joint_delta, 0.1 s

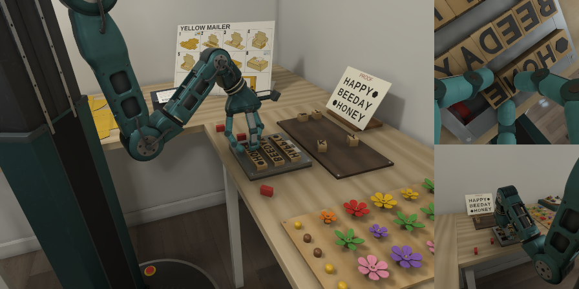R joints -41 0 130 -9 -98 154, 359 140 889, 17 -37 -91, -58 -79 20, 27, tips 0 -24 153, 15 9 150, -21 12 152. Torso joints 678. Base. Camera 434 -594 1317, -19 85 -49, 98 17 -9

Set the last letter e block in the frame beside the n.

R504499501503499496502t500499500i501501500m499501500 B500500500
